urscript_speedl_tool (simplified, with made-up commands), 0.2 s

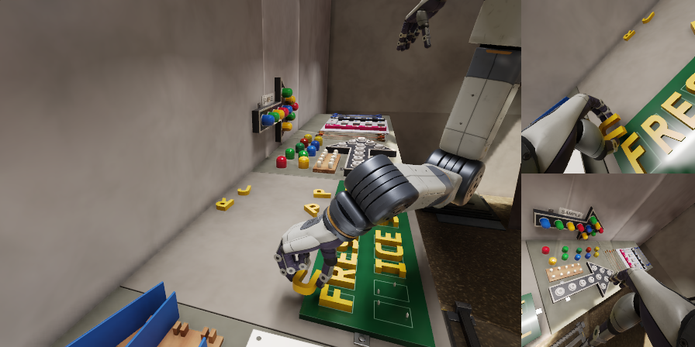R 488 -47 1016, 0 100 0, -25 0 97, 96, tips 15 -12 123, 21 106 124, 4 106 125, -13 107 122, -28 104 102. L 72 353 425, 0 100 0, 85 0 -53, 35, tips 15 -23 124, 24 -73 125, 6 -73 125, -10 -42 56, -22 -42 51. Base. Camera 413, -1 34 94, 100 3 0

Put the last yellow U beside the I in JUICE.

right: speedl(in_tool([0.000, 0.000, 0.000, 0.00, 0.00, 0.00]), a=5)
right: rq_move(0)
right: set_thumb([0.000, 0.000, 0.000])
right: set_index([0.000, 0.000, 0.000])
right: set_middle([0.000, 0.000, 0.000])
right: set_ring([0.000, 0.000, 0.000])
right: set_little([0.000, 0.000, 0.000])
left: speedl(in_tool([0.059, 0.088, 0.001, 0.01, -0.01, -1.24]), a=5)
left: rq_move(201)
left: set_thumb([0.000, 0.000, 0.000])
left: set_index([0.000, 0.000, 0.000])
left: set_middle([0.000, 0.000, 0.000])
left: set_ring([0.000, 0.000, 0.000])
left: set_little([0.000, 0.000, 0.000])
set_base([0.000, 0.000, 0.00])
